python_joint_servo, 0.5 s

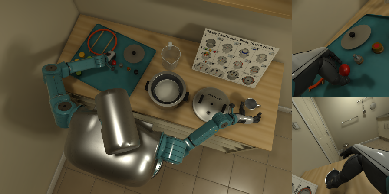R joints 4 4 37 105 -27 -45 104, 422 -603 156, 84 -29 -45, -33 -94 0, 92, tips 15 -7 124, 21 101 125, 4 100 125. L joints 60 50 -92 87 30 -40 68, 523 298 20, 0 0 -100, -100 -1 0, 34, tips 15 -13 125, 15 -81 125, 6 -43 75. Torso joints 418. Base. Camera -42 -202 1395, 27 14 -95, 32 -95 -5
right.servo_j([0.072, 0.076, 0.654, 1.835, -0.478, -0.792, 1.817])
right.gripper.move(0.092)
right.move_thumb(0.015, -0.007, 0.124)
right.move_index(0.021, 0.101, 0.125)
right.move_middle(0.004, 0.100, 0.125)
left.servo_j([1.056, 0.881, -1.600, 1.517, 0.523, -0.705, 1.187])
left.gripper.move(0.034)
left.move_thumb(0.015, -0.013, 0.125)
left.move_index(0.015, -0.081, 0.125)
left.move_middle(0.006, -0.043, 0.075)
torso.move(0.418)
base.move(0.000, 0.000, 0.000)

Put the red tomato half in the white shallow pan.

right.gripper.move(0.093)
right.move_thumb(0.015, -0.008, 0.124)
left.servo_j([1.055, 0.881, -1.600, 1.518, 0.521, -0.706, 1.188])
left.gripper.move(0.027)
left.move_thumb(0.015, -0.018, 0.125)
left.move_index(0.015, -0.076, 0.125)
